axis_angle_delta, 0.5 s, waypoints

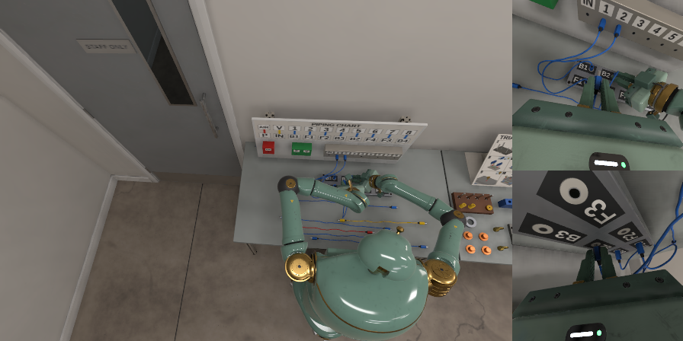R 564 -42 51, 37 62 -69, -86 51 0, 13. L 483 26 179, 67 8 -74, 12 -99 0, 13. Base. Camera -48 295 1520, 39 11 -91, 9 -99 -8

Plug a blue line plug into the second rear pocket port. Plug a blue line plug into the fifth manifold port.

right position: 0.0 0.1 -1.6; rotation: -0.39 0.92 0.07 0.5; gripper: 0.0
left position: 0.0 0.0 0.0; rotation: 0.21 0.43 0.88 0.5; gripper: 0.0
base: 0.0 0.1 0.0
